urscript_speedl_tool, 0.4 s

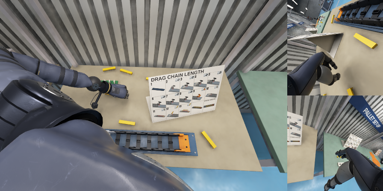R 582 328 19, 0 100 0, 55 0 84, 96, tips 15 -12 123, 21 106 124, 4 106 125, -13 107 122, -28 104 102. L -128 668 387, 7 93 36, -98 0 19, 6, tips 15 -32 124, 15 -62 125, 7 -43 74, -10 -40 66, -22 -39 60. Base. Camera 749, 0 86 51, 100 0 0

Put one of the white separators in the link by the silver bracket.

speedl(in_tool([0.000, 0.000, 0.000, 0.00, 0.00, 0.00]), a=5) # right
rq_move(0) # right
set_thumb([0.000, 0.000, 0.000]) # right
set_index([0.000, 0.000, 0.000]) # right
set_middle([0.000, 0.000, 0.000]) # right
set_ring([0.000, 0.000, 0.000]) # right
set_little([0.000, 0.000, 0.000]) # right
speedl(in_tool([-0.134, 0.113, 0.047, -0.07, -0.04, -0.17]), a=5) # left
rq_move(240) # left
set_thumb([0.000, 0.000, 0.000]) # left
set_index([0.000, 0.000, 0.000]) # left
set_middle([0.000, 0.000, 0.000]) # left
set_ring([0.000, 0.000, 0.000]) # left
set_little([0.000, 0.000, 0.000]) # left
set_base([0.000, 0.000, 0.000])
